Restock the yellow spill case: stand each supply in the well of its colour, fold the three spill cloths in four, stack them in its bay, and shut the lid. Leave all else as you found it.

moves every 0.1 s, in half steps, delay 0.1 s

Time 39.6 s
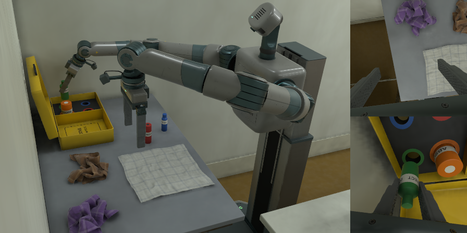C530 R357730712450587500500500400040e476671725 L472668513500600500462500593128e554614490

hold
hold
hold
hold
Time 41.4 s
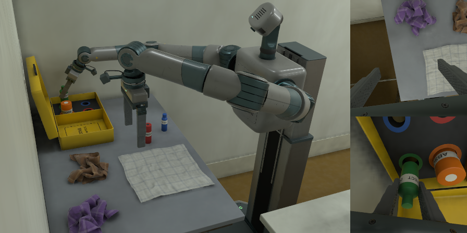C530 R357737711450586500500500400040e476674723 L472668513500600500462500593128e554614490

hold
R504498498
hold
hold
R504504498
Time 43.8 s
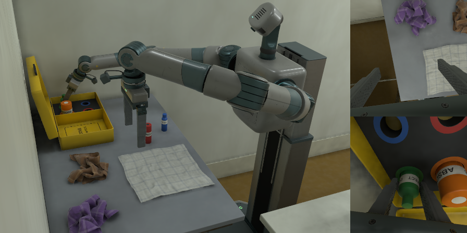C530 R357749710450587500500500400050e475680720 L472668513500600500462500593128e554614490

R504492498 L504494498
R504480498e495484490 L504482498e494488503
R504462498e495466490 L504464498e494470503
R504442498e495450492 L504444500e492454505
R504432500e495444492 L504436500e491446507
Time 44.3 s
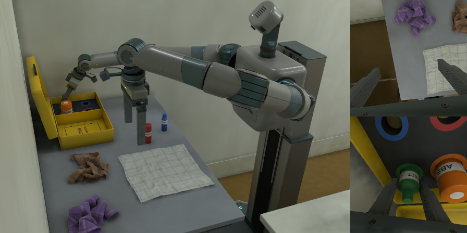C530 R357746710450587500500500400050e475677721 L472665513500600500462500593128e554612490

R504436500e495446490 L504438500e492448505
R504440500e495446488 L502442498e492448505
R504442498e495448488 L502444498e492450503
R504444498e495448488 L502448498e492450503
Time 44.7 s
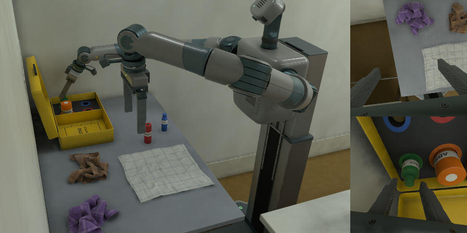C530 R357735711450587500500500400050e475668721 L472654513500600500462500593128e554603490

R504454498e495454486 L504458498e494454499
R504470498e497470486 L504474498
hold
hold
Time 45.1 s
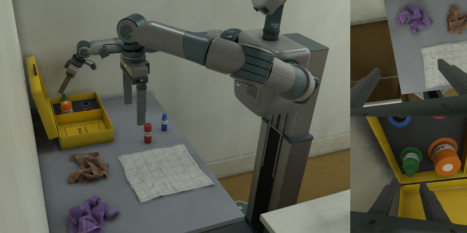C530 R357729711450587500500500400050e475660721 L472648513500600500462500593128e554595490

hold
hold
hold
hold
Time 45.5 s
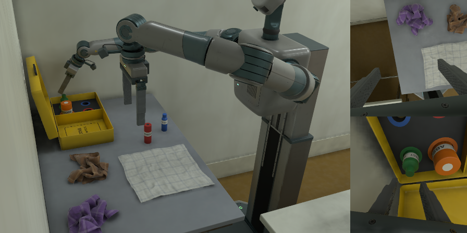C530 R357729710450587500500500400050e475659721 L472648513500600500462500593128e554595490

R532488497500500500503
R563482493
R599474492
R621468490
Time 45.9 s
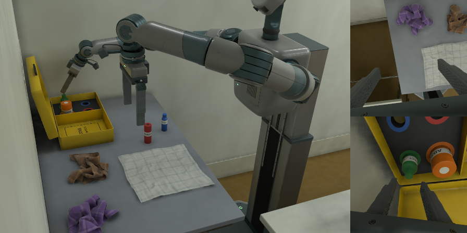C530 R362727710450586501500500400053e478659726 L472648513500600500462500593128e554594490

R636466485
R640468480
R637476473498506496500
R629482471497514494500
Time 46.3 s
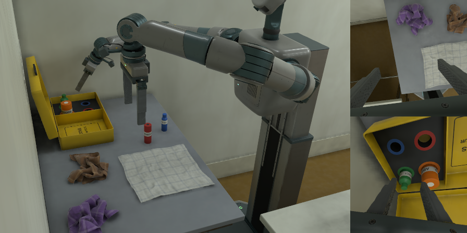C530 R383722708449586501499501400053e491655745 L472648513500600500462500593128e554595490

R617490470497524492500
R607494469495534492500
R605498465495540490500
R608500463495542490500
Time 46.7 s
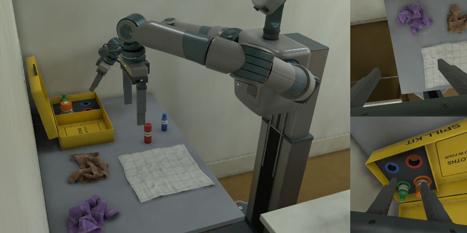C530 R402721703452588506485499401053e499652753 L472648513500600500462500593128e553595490

R612502457495544490500
R614502457495544490500
R614502455495544490500
R616502456495544488500
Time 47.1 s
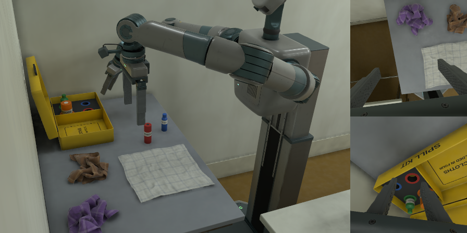C530 R419721697459590514461497408053e500653754 L472648513500600500462500593128e553595490

R616504454495544488500
R616502454497544488500e476506478
R612502455497544490500
R608502457497544490500
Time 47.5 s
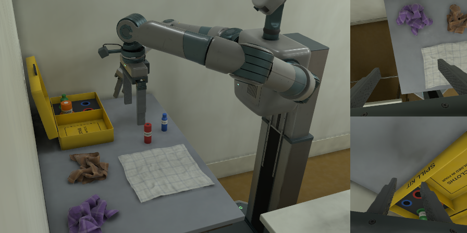C530 R438722690469593521440498420053e498654752 L472648513500600500462500593128e553595490

R606506461495544490500
R603508465495544490500
R612512461495542492500
R624516458497540494500
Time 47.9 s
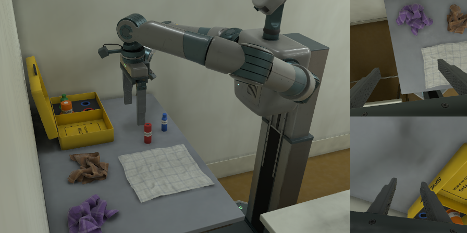C530 R455723683479595524422499438053e494656749 L472648513500600500462500593128e553595490

R632520459496542496500
R636524459496542496500
R634524463496544496500
R629526465494544496500e479528466
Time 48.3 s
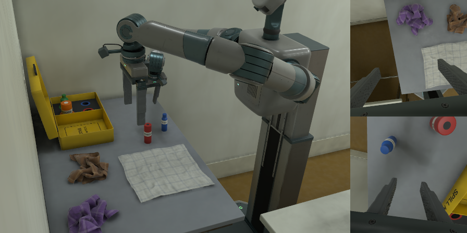C530 R476727677487596526409499458053e491660745 L472648513500600500462500593128e553595490

R609522471496538498500e477514468
R584518477496530498500e480506472
R553510484498518498500
hold
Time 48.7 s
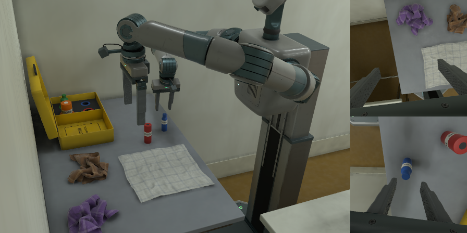C530 R493731672493596526403499477053e488664739 L472648513500600500462500593128e553594490

hold
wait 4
R500498500
R500500502
hold
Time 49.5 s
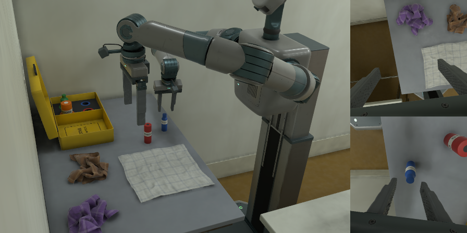C530 R495731672495596526402500479053e487664738 L472648513500600500462500593128e553594490

hold
hold
R502514502
R502530502
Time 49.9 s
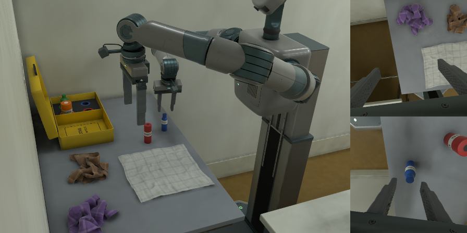C530 R494731672495597526402500479053e488664739 L472648513500600500462500593128e553594490

R502552504
R501564506
R499570506
R499570508
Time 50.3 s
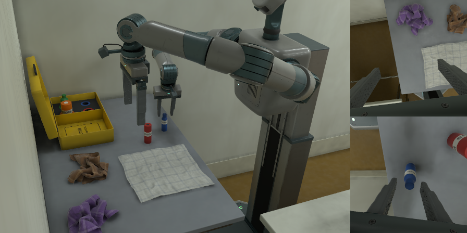C530 R494740673495596526402500479053e489668739 L472648513500600500462500593128e553594490

R499560508
R499544506
R500524504
hold
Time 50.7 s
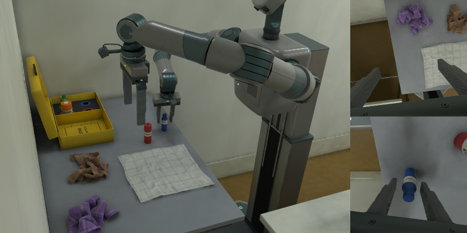C530 R494750674495596526402500479053e491672740 L472648513500600500462500593128e553594490

R502502500
hold
hold
R502498500500500500496
hold
